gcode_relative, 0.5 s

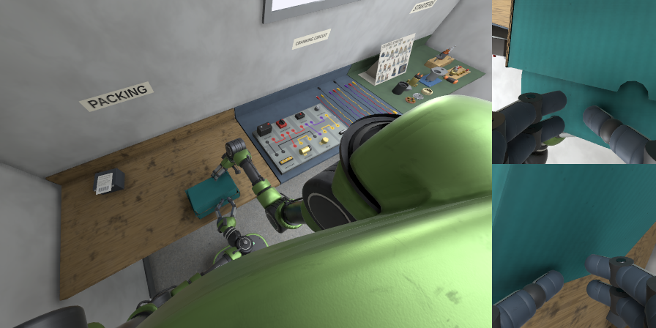R 502 -76 113, -6 74 -68, -36 61 70, 17, tips 0 -17 145, 12 17 146, -12 17 146. L 357 -61 103, 91 -38 -15, 37 92 -7, 14, tips 0 16 146, 12 -15 146, -12 -14 147. Base. Camera 89 -32 920, 44 -24 -87, -48 -88 0

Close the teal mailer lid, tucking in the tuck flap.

T1 G91 G1 X-51.0 Y-2.8 Z22.7 A0.0 B0.0 C0.0 S22.9
T1 M100 (thumb) 0.0 1.8 -0.9
T2 G91 G1 X0.4 Y0.0 Z-0.2 A0.0 B0.0 C0.0 S16.9
T2 M100 (thumb) 0.0 -0.5 -1.2
